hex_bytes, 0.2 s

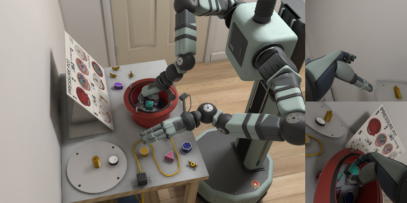R -16 989 920, -1 100 0, -100 -1 10, 26, tips 13 19 104, 20 58 105, 6 58 105, -8 36 46. L -10 838 653, -82 57 3, 43 58 69, 81, tips 13 10 103, 18 -89 104, 3 -90 105, -11 -90 102. Base. Camera 1101, 0 73 69, 100 0 0

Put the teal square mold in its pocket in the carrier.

7FC7F88BA800800800DA7800800800800800800800800800800800800805801803800800800000800800800800800800800800800800800800800800800
